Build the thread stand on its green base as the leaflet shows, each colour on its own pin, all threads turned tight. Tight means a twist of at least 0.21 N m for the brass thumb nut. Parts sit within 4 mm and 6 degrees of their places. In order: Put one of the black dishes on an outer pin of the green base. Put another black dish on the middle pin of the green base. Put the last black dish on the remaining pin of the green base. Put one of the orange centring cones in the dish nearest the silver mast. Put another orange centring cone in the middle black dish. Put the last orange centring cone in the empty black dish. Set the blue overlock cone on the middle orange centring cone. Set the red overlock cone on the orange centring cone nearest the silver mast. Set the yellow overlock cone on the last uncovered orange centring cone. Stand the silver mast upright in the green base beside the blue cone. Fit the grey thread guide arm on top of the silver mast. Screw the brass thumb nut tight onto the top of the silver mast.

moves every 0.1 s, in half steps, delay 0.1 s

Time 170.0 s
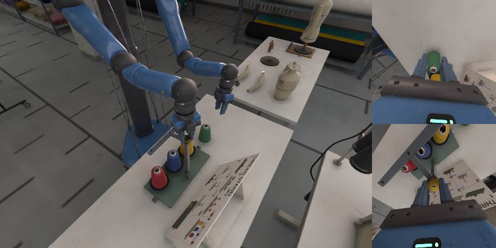C548 R500648363501600500594499535027e439599416 L543680437492600496548500412034e496638498

R498500500500606502500
R498500500500608502500
R498500502502608502500
R498500502502606502500
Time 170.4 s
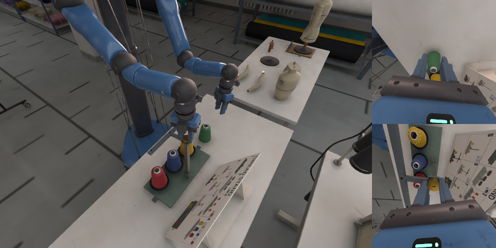C548 R500648363502600500590499456027e439599416 L543680437492600496548500412034e496638498

R498500502502608504500
R498502502502608504500
R498502502502606502500
R498502502502606502513
